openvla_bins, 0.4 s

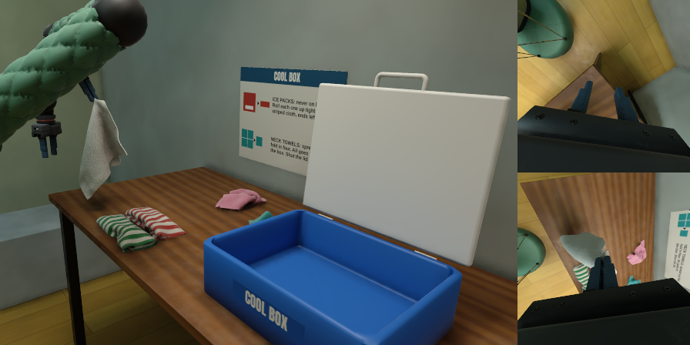R -568 -257 1326, 29 81 52, 69 -55 47, 3. L -825 -76 1528, -4 96 27, 17 -26 95, 41. Camera 525, 3 -96 -27

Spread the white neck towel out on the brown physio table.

131 124 138 128 124 127 0 128 128 128 128 128 128 94
